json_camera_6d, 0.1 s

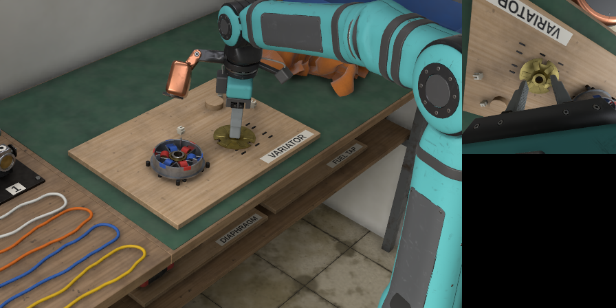R 10 -60 1539, -8 81 59, -4 58 -81, 46. Camera 893, 7 -81 -58
{"arm": {"position": [0.010, -0.060, 1.539], "rotation": [0.996, 0.085, 0.013, -0.039, 0.584, -0.811], "gripper": 0.046}}

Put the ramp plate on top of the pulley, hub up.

{"arm": {"position": [0.009, -0.052, 1.543], "rotation": [0.996, 0.085, 0.013, -0.039, 0.584, -0.811], "gripper": 0.046}}
